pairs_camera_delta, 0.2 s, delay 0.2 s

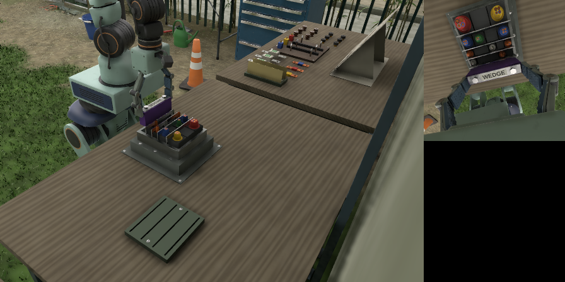R -174 -112 993, -4 80 60, -56 48 -68, 118. Base. Camera 660, 5 -80 -60

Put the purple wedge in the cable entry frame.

position x=-1 y=+7 z=+5 grip=-9 | base forward=+0 left=+0 turn_left=+0.0
